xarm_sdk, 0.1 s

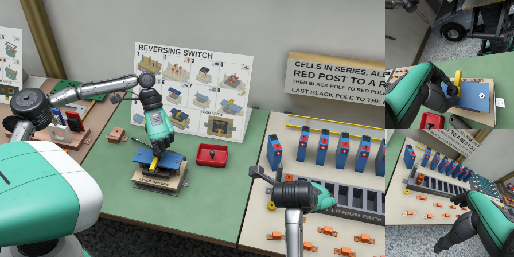R 535 -308 1069, 0 0 -100, 100 0 0, 96, tips 15 -12 123, 21 106 124, 4 106 125, -13 107 122, -28 104 102. L 503 176 979, 0 0 -100, 49 87 0, 13, tips 16 -27 124, 15 -64 125, 7 -45 63, -10 -42 56, -22 -42 51. Base. Camera -41 -550 1926, 50 52 -69, 68 -73 -5
right.set_servo_cartesian([535.3, -308.0, 1069.0, -180.0, 0.1, 90.0])
right.set_gripper_position(850)
right.move_thumb(14.9, -12.0, 123.1)
right.move_index(21.1, 105.6, 124.2)
right.move_middle(3.9, 106.3, 125.3)
right.move_ring(-12.5, 106.7, 121.6)
right.move_little(-28.2, 104.4, 102.2)
left.set_servo_cartesian([503.4, 176.0, 978.9, -179.8, -0.1, 150.8])
left.set_gripper_position(112)
left.move_thumb(15.6, -27.1, 124.0)
left.move_index(15.1, -64.2, 125.4)
left.move_middle(6.8, -45.3, 62.5)
left.move_ring(-10.4, -42.2, 56.1)
left.move_little(-21.9, -42.0, 51.2)
base.move(0.0, 0.0, 0.0)

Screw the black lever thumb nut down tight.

right.set_servo_cartesian([534.8, -308.5, 1068.7, -180.0, 0.0, 90.0])
left.set_servo_cartesian([501.6, 175.2, 979.5, -180.3, -0.1, 122.1])
left.set_gripper_position(0)
left.move_thumb(16.3, -37.8, 121.3)
left.move_index(17.0, -53.1, 122.1)
left.move_middle(6.8, -44.8, 62.9)
left.move_ring(-10.6, -42.5, 55.8)
left.move_little(-21.2, -41.1, 51.9)
base.move(-0.1, 0.1, 0.0)
